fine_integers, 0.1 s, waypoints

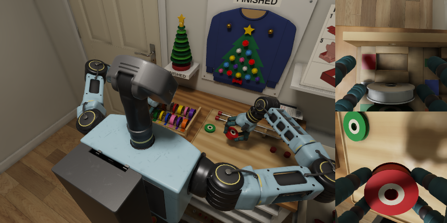R 462 -176 103, -1 44 -90, 2 -90 -44, 41, tips 19 -28 130, 19 29 130, -19 29 131, -19 -29 131. L 460 291 56, -2 43 -90, 100 4 0, 77, tips 19 47 131, 19 -46 131, -19 -38 131, -19 39 131. Base. Camera -216 -259 802, 63 40 -66, 51 -86 -4
46152,-17631,10279,-26911,-338,129,4132,1937,-2823,13015,1857,2930,13036,-1857,2930,13056,-1857,-2922,13058,45966,29141,5609,-19341,-20082,-4376,7723,1857,4705,13132,1857,-4638,13135,-1857,-3847,13147,-1857,3858,13144,0,0,0

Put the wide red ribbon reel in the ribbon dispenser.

46886,-6078,12210,-24318,-344,119,2722,1883,-1474,12684,1857,829,12463,-1857,726,12389,-1857,-743,12389,45990,29158,7229,-19344,-20084,-4367,7775,1857,4729,13130,1857,-4678,13132,-1857,-4647,13147,-1857,4658,13144,61,53,-8
